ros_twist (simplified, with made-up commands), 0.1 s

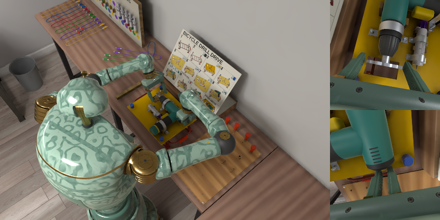R 459 -208 103, 0 0 -100, 94 -34 0, 12. L 532 6 102, -18 -49 -85, -94 34 0, 81. Base. Camera -256 -516 1349, 48 29 -83, 52 -85 0

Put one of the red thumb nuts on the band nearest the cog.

right_twist: {linear: {x: 0.004, y: -0.036, z: 0.075}, angular: {x: 0.00, y: 0.00, z: 0.00}}
right_gripper: {position: 0.012}
left_twist: {linear: {x: 0.001, y: 0.008, z: 0.086}, angular: {x: 0.00, y: 0.00, z: 0.00}}
left_gripper: {position: 0.081}
cmd_vel: {linear: {x: 0.000, y: 0.000}, angular: {z: 0.00}}
